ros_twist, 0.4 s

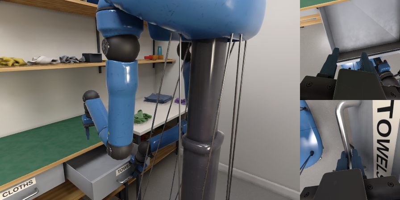R 298 -33 685, 40 0 -92, 92 3 40, 12. L 440 121 951, 17 -9 -98, -35 -94 3, 50. Base. Camera -368 606 1383, 63 -74 -25, -76 -65 1

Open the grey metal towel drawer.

right_twist: {linear: {x: -0.025, y: -0.001, z: 0.000}, angular: {x: 0.00, y: 0.03, z: -0.02}}
right_gripper: {position: 0.000}
left_twist: {linear: {x: 0.000, y: 0.000, z: 0.000}, angular: {x: 0.00, y: 0.00, z: 0.00}}
left_gripper: {position: 0.050}
cmd_vel: {linear: {x: 0.000, y: 0.000}, angular: {z: 0.000}}
